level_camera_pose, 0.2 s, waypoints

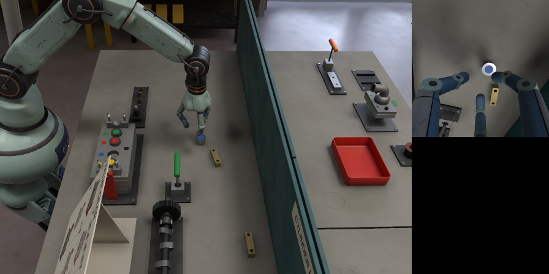R -8 888 1012, -1 100 -1, 98 1 -19, 45, tips 0 -30 146, 26 16 146, -26 15 146. Base. Camera 977, 2 68 73, 100 -3 0
R498722503499600499598501481045t500500500i500500500m500500500 B500500500

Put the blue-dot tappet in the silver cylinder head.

R502727505500600500598500480044t500501500m501499500
